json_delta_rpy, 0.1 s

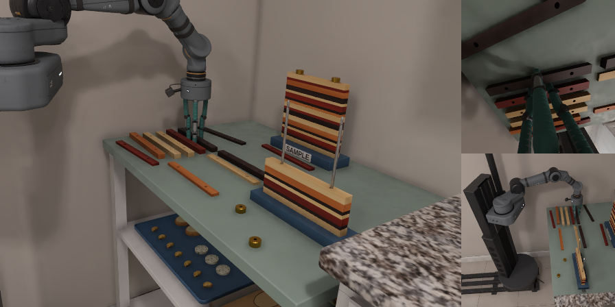R 528 395 15, 0 0 -100, 77 -64 0, 32. Base. Camera 312 -924 442, 24 91 -34, 97 -23 5

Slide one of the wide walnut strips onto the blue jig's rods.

{"arm": {"position": {"x": 0.0, "y": 0.0, "z": 11.0}, "grip": 0.18}}
